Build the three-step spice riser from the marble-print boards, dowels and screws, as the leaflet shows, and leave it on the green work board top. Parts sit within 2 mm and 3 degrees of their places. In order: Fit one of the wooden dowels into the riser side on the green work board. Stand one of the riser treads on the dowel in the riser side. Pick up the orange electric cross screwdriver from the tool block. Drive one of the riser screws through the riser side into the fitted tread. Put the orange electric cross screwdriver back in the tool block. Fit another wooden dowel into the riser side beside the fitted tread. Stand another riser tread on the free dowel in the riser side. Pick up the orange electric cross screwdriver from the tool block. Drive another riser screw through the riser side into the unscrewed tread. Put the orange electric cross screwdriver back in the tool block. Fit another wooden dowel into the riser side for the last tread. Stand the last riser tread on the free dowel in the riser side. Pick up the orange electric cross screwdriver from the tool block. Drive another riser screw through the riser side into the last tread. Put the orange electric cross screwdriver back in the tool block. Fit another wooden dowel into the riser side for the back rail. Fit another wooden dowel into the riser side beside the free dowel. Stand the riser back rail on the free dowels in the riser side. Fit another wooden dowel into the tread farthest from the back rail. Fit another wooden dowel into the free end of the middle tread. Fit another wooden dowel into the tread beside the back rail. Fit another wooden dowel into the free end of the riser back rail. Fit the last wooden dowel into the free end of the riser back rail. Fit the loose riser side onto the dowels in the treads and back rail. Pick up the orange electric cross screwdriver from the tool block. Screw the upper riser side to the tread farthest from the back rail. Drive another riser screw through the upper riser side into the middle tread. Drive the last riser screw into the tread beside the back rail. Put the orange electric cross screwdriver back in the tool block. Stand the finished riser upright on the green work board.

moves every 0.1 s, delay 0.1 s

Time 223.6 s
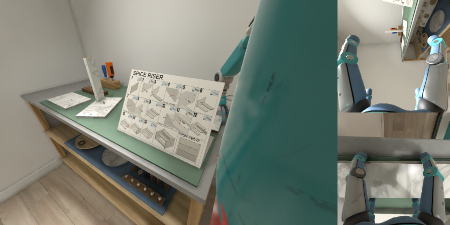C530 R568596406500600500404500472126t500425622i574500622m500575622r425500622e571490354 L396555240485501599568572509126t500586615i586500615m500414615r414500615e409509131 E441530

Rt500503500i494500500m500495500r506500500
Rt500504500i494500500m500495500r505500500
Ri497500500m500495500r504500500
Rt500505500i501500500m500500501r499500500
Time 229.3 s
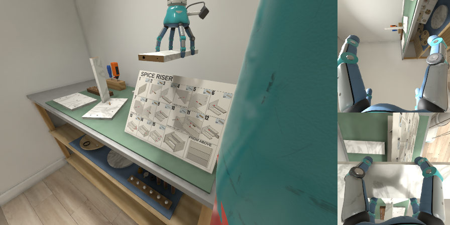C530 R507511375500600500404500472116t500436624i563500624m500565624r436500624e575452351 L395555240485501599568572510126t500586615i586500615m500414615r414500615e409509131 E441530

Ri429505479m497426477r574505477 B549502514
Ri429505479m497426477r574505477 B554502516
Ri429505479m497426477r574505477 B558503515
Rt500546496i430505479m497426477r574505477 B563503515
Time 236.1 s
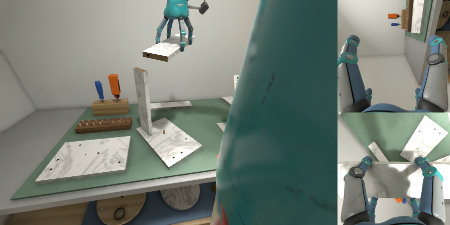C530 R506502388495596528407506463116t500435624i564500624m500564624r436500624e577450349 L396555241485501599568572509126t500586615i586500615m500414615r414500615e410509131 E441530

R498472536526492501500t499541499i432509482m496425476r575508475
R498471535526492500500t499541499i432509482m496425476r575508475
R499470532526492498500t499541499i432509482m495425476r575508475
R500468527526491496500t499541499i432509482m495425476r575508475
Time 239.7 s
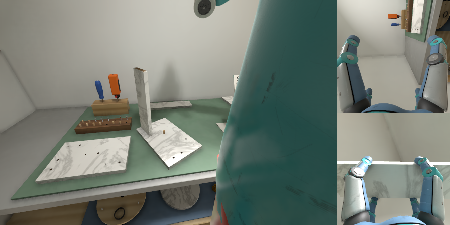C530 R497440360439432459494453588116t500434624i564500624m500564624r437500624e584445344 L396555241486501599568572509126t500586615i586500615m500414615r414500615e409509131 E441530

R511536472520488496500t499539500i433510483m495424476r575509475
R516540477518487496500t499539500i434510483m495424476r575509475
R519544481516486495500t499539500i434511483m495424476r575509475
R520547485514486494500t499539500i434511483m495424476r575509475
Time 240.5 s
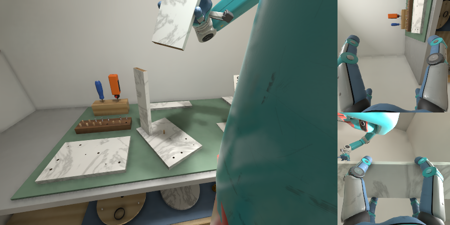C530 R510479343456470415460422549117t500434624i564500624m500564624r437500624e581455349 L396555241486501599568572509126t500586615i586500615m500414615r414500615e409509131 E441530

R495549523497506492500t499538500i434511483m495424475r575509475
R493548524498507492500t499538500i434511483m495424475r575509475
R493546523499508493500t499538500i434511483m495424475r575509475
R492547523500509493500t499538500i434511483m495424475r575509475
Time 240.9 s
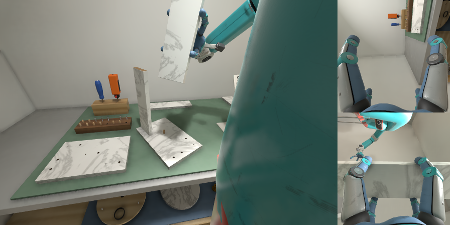C530 R509501352448473419455428553117t500434624i564500624m500564624r437500624e576469354 L396554241485501599569572509126t500586615i586500615m500414615r414500615e410509131 E441530

R491549524502509493500t499538500i434511483m495424475r575509475
R490549524504510494500t499538500i434511483m495424475r575509475
R489548524506510494500t499538500i434511483m495424475r575509475
R490545523507510494500t499538500i434511483m495424475r575509475
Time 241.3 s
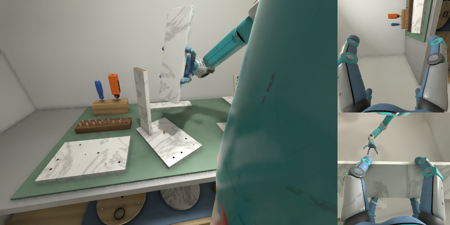C530 R504523363435481427455431557117t500434624i564500624m500564624r437500624e570485356 L396554241485501599568572509126t500586615i586500615m500414615r414500615e410509131 E441530

R491543522506510494500t499538500i434511483m495424475r575509475e475528499
R491542521506510494500t499538500i434511483m495424475r575509475e469527499
R490538520506509495500t499538500i434511483m495424475r575509475e466530495
R493528515505506496500t499538500i434511483m495424475r575509475e472527493
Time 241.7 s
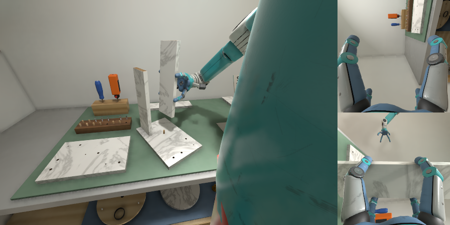C530 R500544373424494436457430557117t500434624i564500624m500564624r437500624e558499355 L396555241485501599568572509126t500586615i586500615m500414615r414500615e409509131 E441530

R496517509503504497500t499538500i434511483m495424475r575509475e480520493
R498506504502502499500t499538500i434511483m495424475r575509475e490510496
R500500501t499538500i434511483m495424475r575509475
Rt499538500i434511483m495424475r575509475
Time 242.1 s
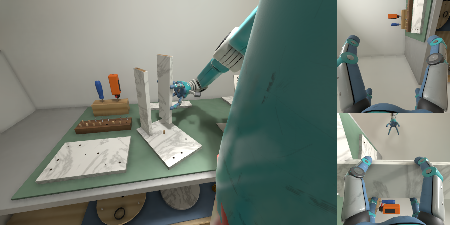C530 R497553378420501440457429556117t500434624i564500624m500564624r437500624e549508352 L396555241485501599568572509126t500586615i586500615m500414615r414500615e410509131 E441530

Rt499538500i434511483m495424475r575509475
Rt499538500i434511483m495424475r575509475
Rt499538500i434511483m495424475r575509475
Rt499538500i434511483m495424475r575509475
Rt499538500i434511483m495424475r575509475
R501498499t499538500i434511483m495424475r575509475
R501499496t499538500i434512483m495424475r575509475
R502500491t499538500i434512483m495424475r575509475
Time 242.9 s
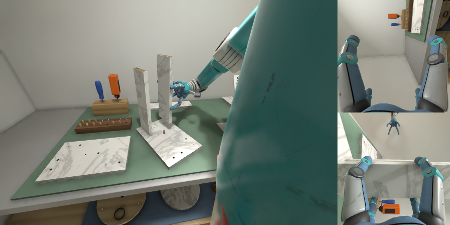C530 R497553378420501440458429556117t500434624i564500624m500564624r437500624e549508352 L396555241485501599568572509126t500586615i586500615m500414615r414500615e410509131 E441530

R503500484500501500500t499538500i434512483m495424475r575509475
R504501477t499538500i434512483m495424475r575509475
R504501472t499538500i434512483m495424475r575509475
R504503470t499538500i434512483m495424475r575509475
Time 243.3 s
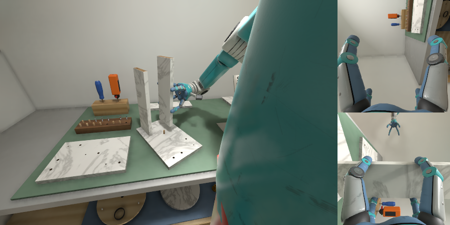C530 R498554371419501441458429557117t500434624i564500624m500564624r437500624e557501355 L396555241486501599568572509126t500586615i586500615m500414615r414500615e409509131 E441530

R504505474499500500500t499538500i434512483m495424475r575509475
R503506481t499538500i434512483m495424475r575509475
R502507489500501500500t499538500i434512483m495424475r575509475
R501508495t499538500i434512483m495424475r575509475
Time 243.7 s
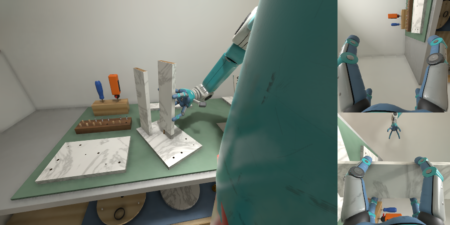C530 R499557360419500441458429557117t500434624i564500624m500564624r437500624e563496355 L396555241485501599568572509126t500586615i586500615m500414615r414500615e409509131 E441530

R500507498t499538500i434512483m495424475r575509475
R500506499t499538500i434512483m495424475r575509475
R501504500t499538500i434512483m495424475r575509475
R501503500t499538500i434512483m495424475r575509475
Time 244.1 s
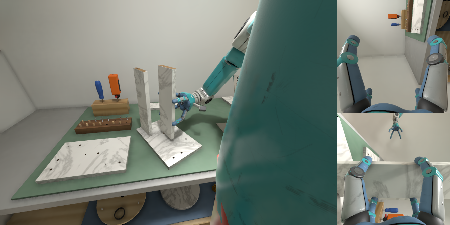C530 R499560359419500442459429557117t500434624i564500624m500564624r437500624e562499355 L396555241486501599568572510126t500586615i586500615m500414615r414500615e409509131 E441530

R501503500t499538500i434512483m495424475r575509475
Rt499537500i434512483m495424475r575509475
Rt499537500i434512483m495424475r575509475
Rt499537500i434512483m495424475r575509475
Rt499537500i434512483m495424475r575509475
R501505500t499538500i434512483m495424475r574509475
R501507500t499538500i434512483m495424475r574509475
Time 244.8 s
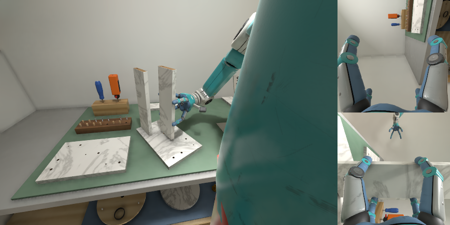C530 R499560359418500442459429557117t500434624i564500624m500564624r437500624e562499355 L396555241485501599568572510126t500586615i586500615m500414615r414500615e409509131 E441530

R501509500t499538500i434512483m495424475r574509475
R501510500t499538500i434512483m495424475r574509475
R501511501t499537500i434512483m495423475r574509475
R501512501t500552495i428500478m500427478r571500478
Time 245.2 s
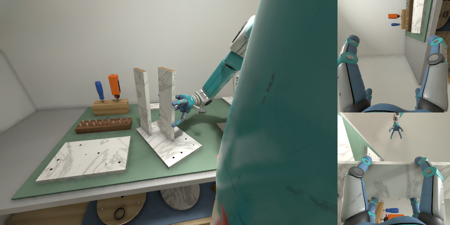C530 R499562359418500442459429557117t500434624i564500624m500564624r437500624e561501354 L396555241485501599568572510126t500586615i586500615m500414615r414500615e409510132 E441530

R501511500
hold
hold
R501511501
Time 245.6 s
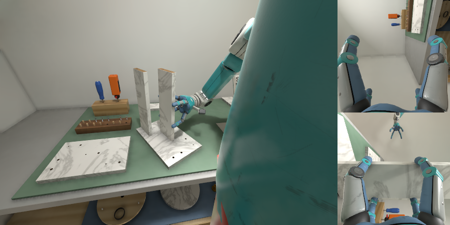C530 R499563360419500442459429557117t500435624i563500624m500565624r437500624e560503354 L396555241485501599568572510126t500586615i586500615m500414615r414500615e409510132 E441530

R501513501
R501515501
R501515501
R501514501
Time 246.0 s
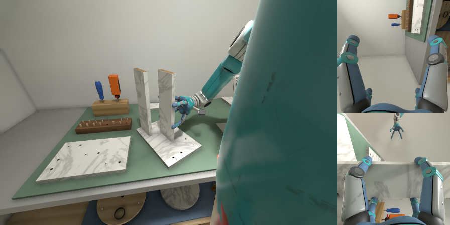C530 R499564360419500442459429558117t500435624i564500624m500564624r437500624e560504354 L396555241485500599568572510126t500586615i586500615m500414615r414500615e409510132 E441530

hold
hold
R501515501
R501517501
hold
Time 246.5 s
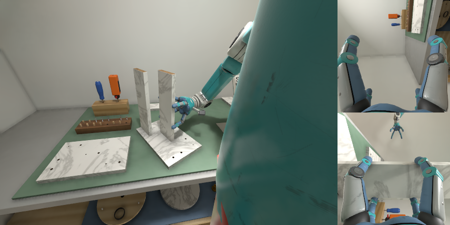C530 R499564360419499442459429558117t500435624i564500624m500564624r437500624e559505354 L396555241485500599568572510126t500586615i586500615m500414615r414500615e409510132 E441530

hold
R501506500
R501499500t500540500i442500490m500441491r558500490
R501498500t500514502i479500502m500479502r521500502
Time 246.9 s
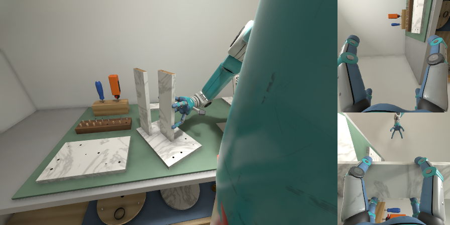C530 R499564360418501442459429557116t500435624i564500624m500564624r437500624e560504354 L396555241485501599568572510126t500586615i586500615m500414615r414500615e409509132 E441530

R501498500t500499500i501500500m500501500r499500500
Rt500498500i502500500m500502500r498500500
Rt500497500i502500501m500503501r498500501
Rt500497500i503500501m500503501r497500501
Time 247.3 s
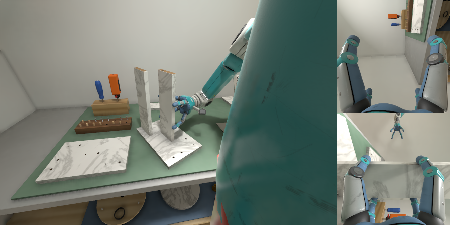C530 R499563359418501442459429558123t500431623i567500623m500568623r434500624e561502353 L396555241485501599568572510126t500586615i586500615m500414615r414500615e410509131 E441530

Rt500489496i512500496m500512496r488500496
Rt500480489i522500488m500521488r478500488
Rt500485491i516500491m500518489r481500489
Rt500493495i509500494m500509494r490500494
